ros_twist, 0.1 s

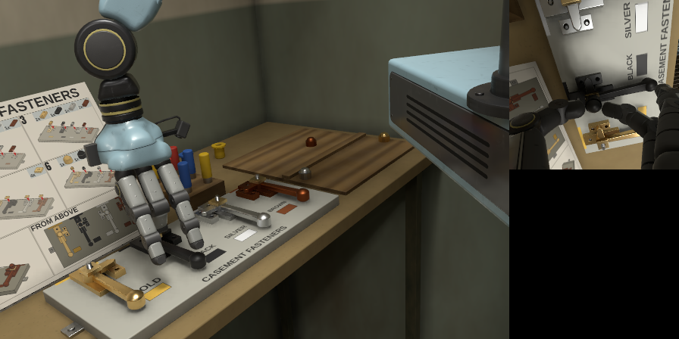R 329 569 61, -6 -3 -100, -85 -52 7, 24, tips 0 -25 158, 30 103 173, 0 22 161, -30 107 171. Base. Camera -372 403 401, 94 -1 -35, -6 -99 -11

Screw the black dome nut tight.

twist: {linear: {x: 0.000, y: -0.007, z: 0.002}, angular: {x: -0.01, y: 0.02, z: 1.89}}
gripper: {position: 0.025}
thumb: {thumb_x: 0.000, thumb_y: 0.011, thumb_z: -0.001}
index: {index_x: 0.000, index_y: 0.059, index_z: -0.041}
middle: {middle_x: 0.000, middle_y: 0.000, middle_z: 0.000}
ring: {ring_x: 0.000, ring_y: 0.044, ring_z: -0.032}
cmd_vel: {linear: {x: 0.000, y: 0.000}, angular: {z: 0.00}}
